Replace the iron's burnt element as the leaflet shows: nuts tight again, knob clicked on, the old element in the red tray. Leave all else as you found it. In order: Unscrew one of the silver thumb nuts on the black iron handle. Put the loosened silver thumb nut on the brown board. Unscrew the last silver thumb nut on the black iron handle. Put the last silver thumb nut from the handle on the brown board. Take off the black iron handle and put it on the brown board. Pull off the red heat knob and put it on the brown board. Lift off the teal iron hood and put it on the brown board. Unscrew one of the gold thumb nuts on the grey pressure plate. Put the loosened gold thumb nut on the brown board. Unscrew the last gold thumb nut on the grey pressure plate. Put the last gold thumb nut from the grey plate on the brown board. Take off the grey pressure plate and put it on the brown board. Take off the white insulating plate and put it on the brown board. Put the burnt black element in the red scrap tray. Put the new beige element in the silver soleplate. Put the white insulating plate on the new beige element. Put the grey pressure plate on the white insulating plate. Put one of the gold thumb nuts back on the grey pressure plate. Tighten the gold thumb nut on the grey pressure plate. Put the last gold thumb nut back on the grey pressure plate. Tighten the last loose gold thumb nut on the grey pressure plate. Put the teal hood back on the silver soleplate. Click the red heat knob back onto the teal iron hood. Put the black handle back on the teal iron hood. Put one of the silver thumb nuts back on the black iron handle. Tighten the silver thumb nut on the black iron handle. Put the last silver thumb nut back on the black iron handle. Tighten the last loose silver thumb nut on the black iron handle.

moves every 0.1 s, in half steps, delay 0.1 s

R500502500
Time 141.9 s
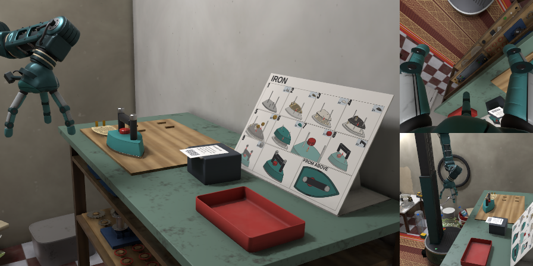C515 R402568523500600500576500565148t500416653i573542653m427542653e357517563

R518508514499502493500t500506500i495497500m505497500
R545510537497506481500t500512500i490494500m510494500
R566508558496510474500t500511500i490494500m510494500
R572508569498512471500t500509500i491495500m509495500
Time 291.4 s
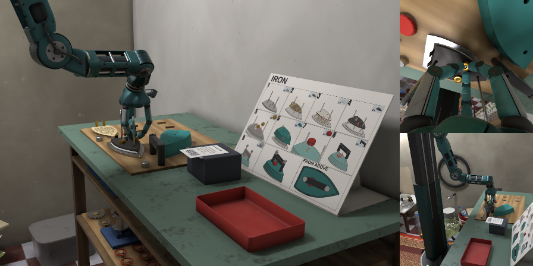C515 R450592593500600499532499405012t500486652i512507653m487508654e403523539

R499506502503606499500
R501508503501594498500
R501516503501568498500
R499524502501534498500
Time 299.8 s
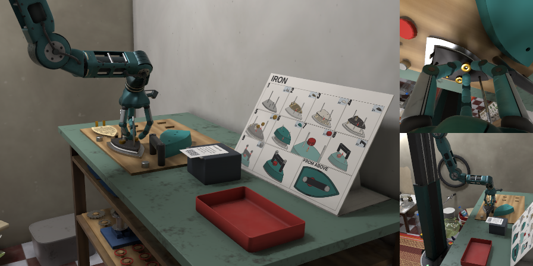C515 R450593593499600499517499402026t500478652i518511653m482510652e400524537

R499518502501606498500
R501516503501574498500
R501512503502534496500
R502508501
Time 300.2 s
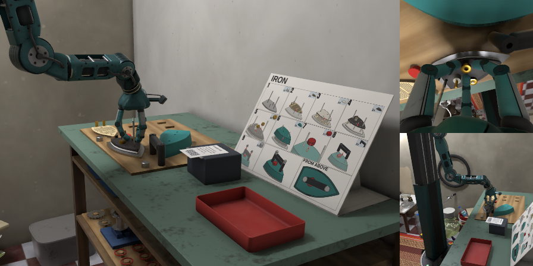C515 R450594593499600500459499409028t500478652i519511653m481511652e394526535

hold
Rt500501500i499499500
Rt500505500i495497500m503498500
hold
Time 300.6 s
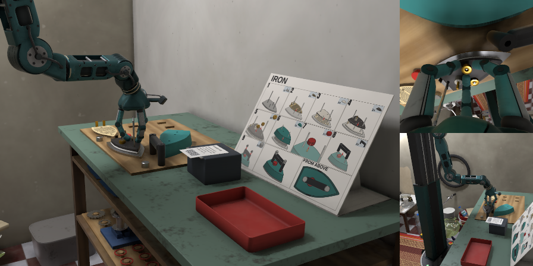C515 R450595594500600500455500410027t500478652i519511653m481511652e394526534

Rt500505500i495497499m504498500
Rt500505500i499499499m504498500
R498506499t500499500m504498500
Rt500505497i492496496m506497497
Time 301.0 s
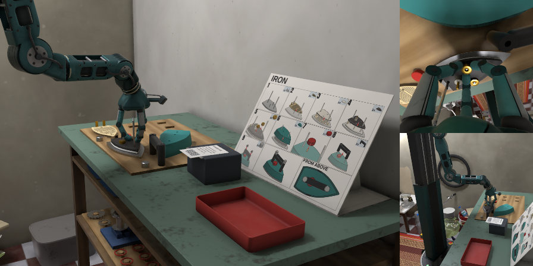C515 R450595594501600500456500410019t500483653i516509653m484509653e394526534

Rt500511494i484491492m512493492
Rt500513494i483490491m514492492
Rm513493493
hold
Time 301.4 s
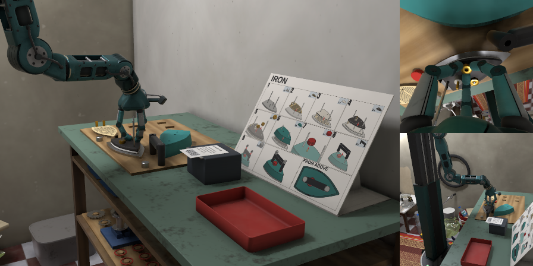C515 R450595593501600500456500410016t500483652i514508652m486508651e394526534

Ri485491492
Ri485491492
R500506500499474502500
R500506500499436502500
R500506500500412500500t500512494i484490491
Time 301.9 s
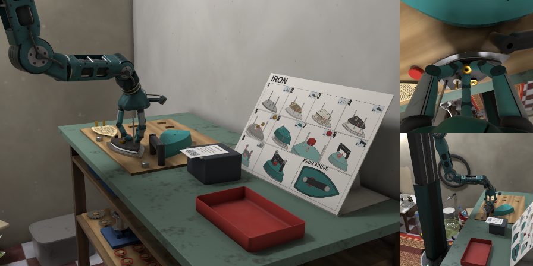C515 R450595593500600500467500406016t500483652i515508652m486508651e394526535

R500506500502406501500t500514493i482489489m515491491
R500506500502406501500t500516492i480488488m517490490
R500504500500408500500t500517492i479487487m518489489
R500502500500432500500i479487487
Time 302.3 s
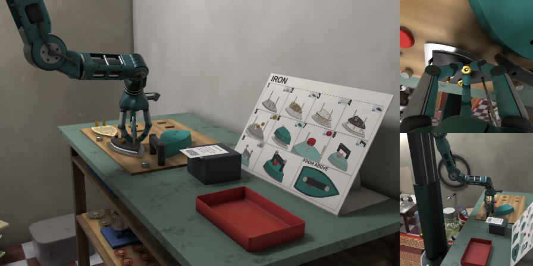C515 R450595593500600500532500405016t500484652i515508652m486508651e402524538

R500498500i479487487
R500498500t500515492i479487487
R500502500500500500500t500511494i485490491m512493493
Ri485490491
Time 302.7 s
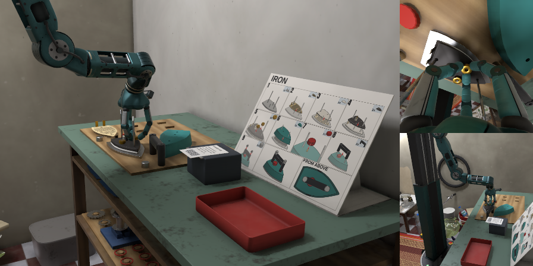C515 R450594594500600500552500415016t500484652i515508652m486508651e406522541

Ri485490491
Ri485490491
Ri485490492
R500504500i485490492
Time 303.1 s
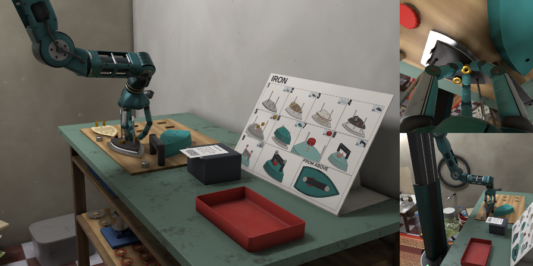C515 R450594594500600500552500415016t500484652i515508652m486508651e407522541

R500482500500504500500i485490492
R500448500500508500500i485489491
R500420496500512500500i485489491
R498408490499516502500t500513494i483488490m514492492
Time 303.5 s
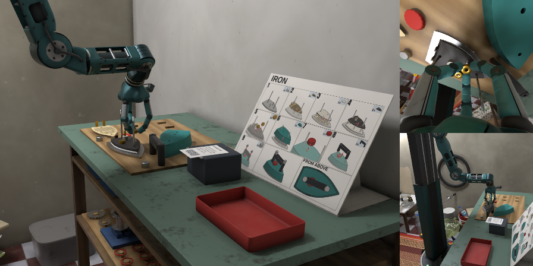C515 R450586594500600501549500413016t500484652i515508652m486508651e405523540

R499412469499520502500t500515492i481487488m516491490
R497426444499520502500t500516492i479486487m518490489
R497456418500518500500i479486487m518490489
R496488402498518499500i479486486m518490489
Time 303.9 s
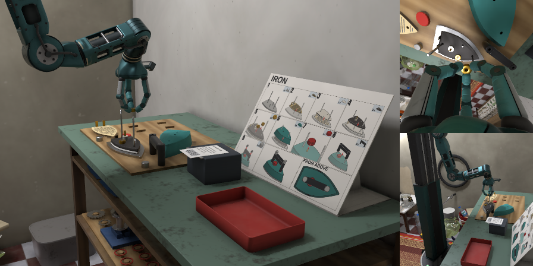C515 R450568586500600501537501407016t500484652i514508652m486508651e401524536

R495524397497520501500i479486486
R495550404497520501500i479486486
R496576426500518500500i479486486
R497594453498518499500i479486486
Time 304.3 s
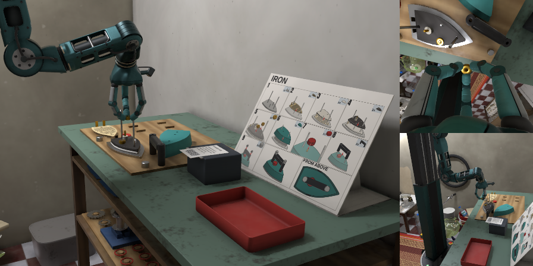C515 R449573565500600501524501403016t500484652i514508652m486508651e392526528

R498602475498518499500i479486486
R500600489498516499500i479485486
R501586498500514500500i479485486
R500572500500512500500i480485486
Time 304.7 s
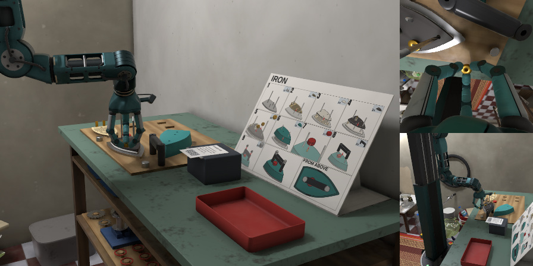C515 R448592561500600500513500401016t500484652i514508652m486508651e387527526

R500554500501508498500t501517491i480485486
R500540500i480485486
R500524500t501516492i480485487m517490490
Rt501511495i486488491m512494494
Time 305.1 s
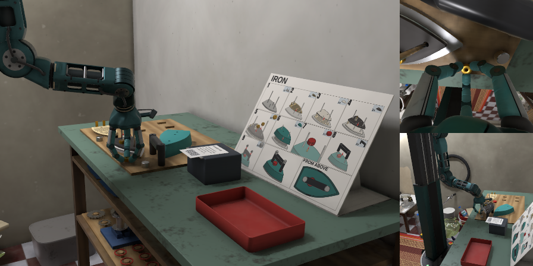C515 R448602561500600500508500400016t500484652i514508652m486508651e388527526

Ri486488491
Ri486488491
R500508500t501511495i487489492m511494494
Rt500505498i494495497m505497498
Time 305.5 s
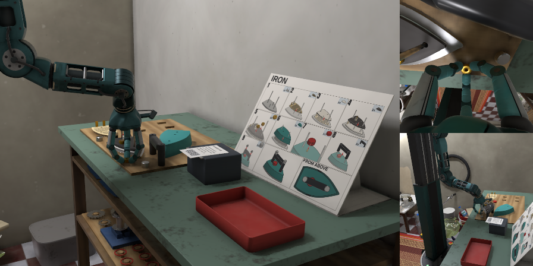C515 R448602561500600500508500400016t500483652i514508652m486508651e388527526

Rt500499500i500500501m499500500
Ri501501500
Rt500499500i502501500m499501500
Rt500498500i503502500
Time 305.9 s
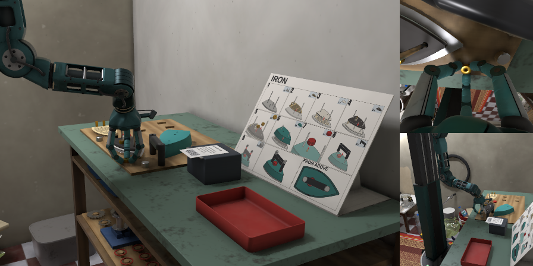C515 R448602561500600500508500400019t500482652i515509652m484509652e388527526

Rt500497499i504502500m498501499
Rt500496500
Ri504502501
hold
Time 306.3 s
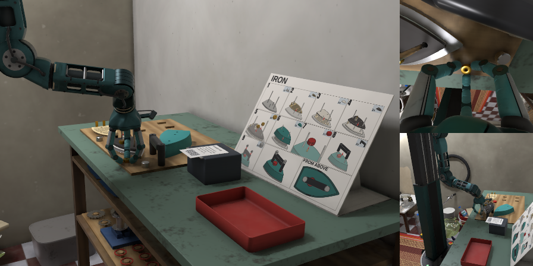C515 R448602561500600500508500400025t500479652i517510652m482510651e388527526

R500506500i503502501m501500500
R500486500i503502501
R500460500500498500500
R500430504500490500500m499500501
R498410510500482500500i499500500
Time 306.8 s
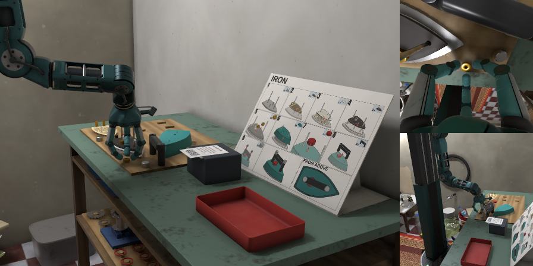C515 R448597561500600500509500400027t500478652i520512653m483510651e387527526

R492404527499478502500m498501501
R487406544499476502500
R481420566499476502500
R476440583500476500500
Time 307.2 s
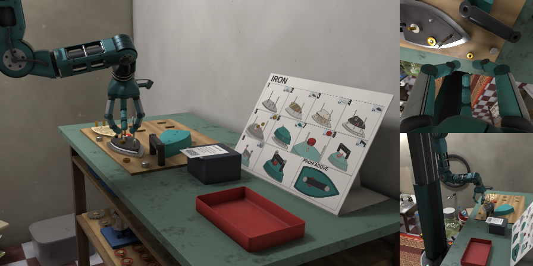C515 R447577566500600500523500403028t500478652i520511653m481511652e389527527

R473478591499474502500
R474520589499474502500
R481562566502476501500
R491590535502478501500
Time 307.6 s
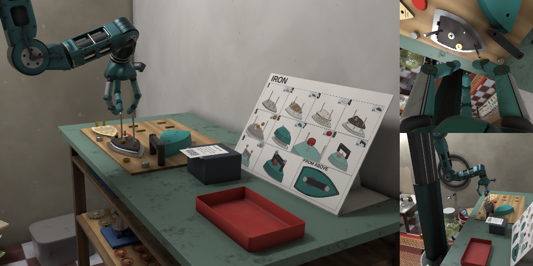C515 R442570583500600499540499408028t500478652i520511653m481511652e394526532

R498594510502480501500
R500582500502484501500
R501556498503490499500
hold
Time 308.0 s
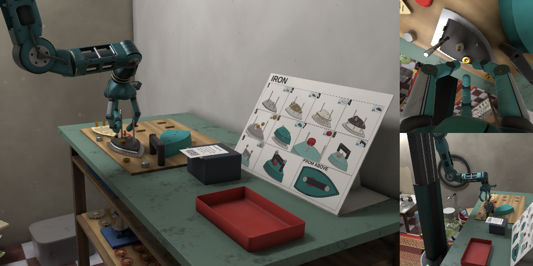C515 R440587588500600499553500415028t500478652i519511653m481511652e397525535

hold
R498506499
hold
R500506500
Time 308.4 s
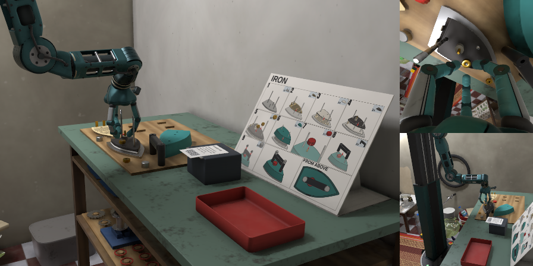C515 R440590588500600500554500416028t500478652i519511653m481511652e397525534

hold
hold
hold
R502514501500510500500t500503500i496498500m503498500
R502522501500520500500t500504500m504498500
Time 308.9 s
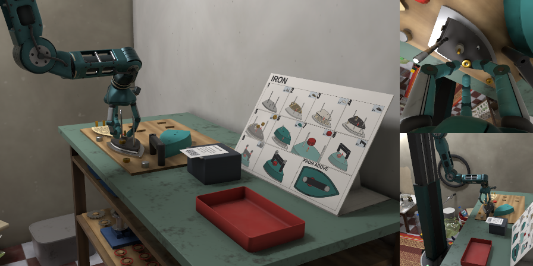C515 R440590588500600500554500416028t500478652i519511653m481511652e397525534

R500524500500526500500t500504500i495497500m504498500
R500520500500526500500t500504500i495497500m504498500
R500522500500524500500t500504500m504498500
R500526500500514500500t500501500i498499499m501499500
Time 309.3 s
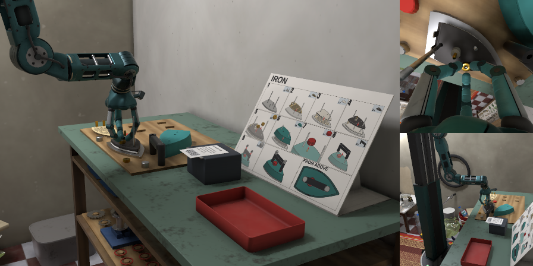C515 R441593588500600500538500407017t500483652i514508653m485508652e395526533

R500522500500466500500t500505498i493496496m507496497
R498520499500410500500t500504498
R500518500499380502500m507496497
R500516500499380502500
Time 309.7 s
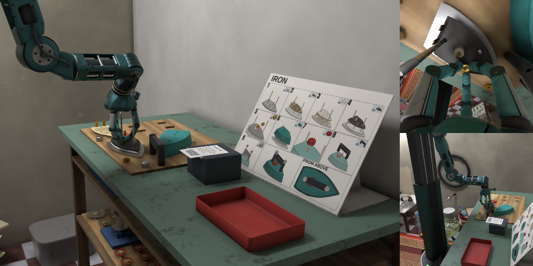C515 R441594588501600501567500426014t500484652i513507651m486508652e399525536

R498506499499412502500i494497498
R498496499499458502500t500505498
R498496499499528502500i495497498
R500500500500588500500i495497498m505497498
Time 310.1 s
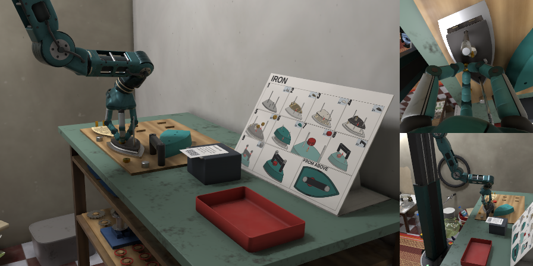C515 R441593588500600500594500465009t500487650i510506651m488507651e406522543

R498502499500618500500t500502499i494497497m506496497
R496504500500618500500t500502499i495497497m507496496
R497516501502586501500t500502500i498499499m504498498
R499526502503540499500t500502500i497498499m504498498
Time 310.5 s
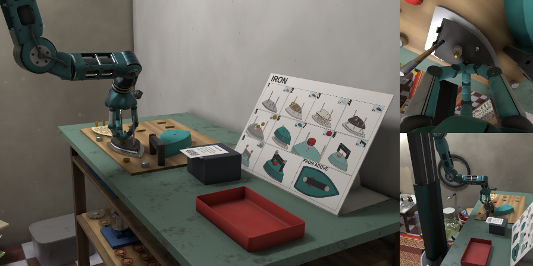C515 R441593588500600499542500409001t500489649i506503649m492504649e397525535

R502522501501470498500t500497502i502501502m498501502
R501522498498410499500t500501500i498499500m503498500
R503522499497380501500t500502499i497498499m504498499
R502520501499378502500t500503499i496498498m505497498
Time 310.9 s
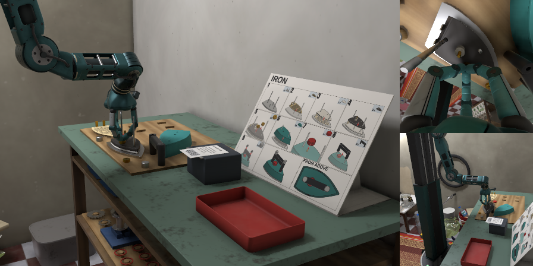C515 R440594588501600500567500426000t500490650i506503649m493504649e399525536

R502510501499410502500i495497498m506497498
R502500501t500504498i494496497m507496497
R502500501500528500500t500505497i493496496m508495496
R501500498500588500500t500506497i492495495m509495495
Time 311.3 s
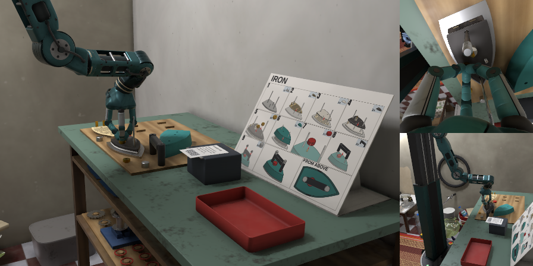C515 R441593588500600500594500465000t500490650i505503649m493504649e406522543

R497504497500618500500t500495503i506504503m495503503
R496506498500618500500t500495503
R498516499503584499500
R500524500503540499500
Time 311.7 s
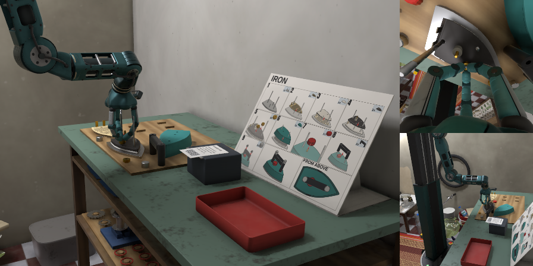C515 R441593588500600500538500407008t500487652i510506651m490506651e395526534

R500526500501470498500
R500526500498410499500i503502502m498501502
R502526501498378499500i504502503
R502524501499378502500m497502503
